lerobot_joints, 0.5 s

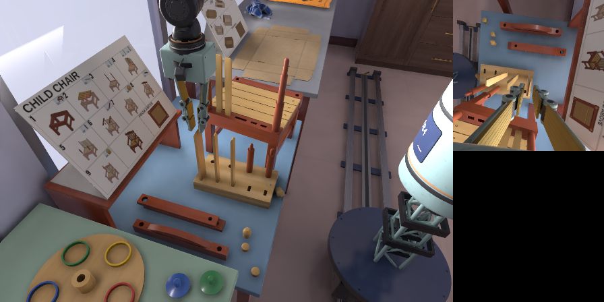R joints -12 50 102 1 29 101, 788 170 283, -3 1 -100, 100 1 -3, 23. Torso joints 226. Base. Camera 479 778 819, 24 -68 -70, -94 -33 0
{"j1.pos": -12.4, "j2.pos": 50.1, "j3.pos": 102.2, "j4.pos": 1.3, "j5.pos": 29.2, "j6.pos": 100.8, "grip.pos": 13, "t1.pos": 226.1, "forward.pos": 0.0, "left.pos": 0.0, "turn_left.pos": 0.0}

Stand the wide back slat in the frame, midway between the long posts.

{"j1.pos": -12.4, "j2.pos": 53.6, "j3.pos": 102.3, "j4.pos": 1.4, "j5.pos": 25.4, "j6.pos": 100.6, "grip.pos": 13, "t1.pos": 226.1, "forward.pos": -0.1, "left.pos": 0.0, "turn_left.pos": 0.0}
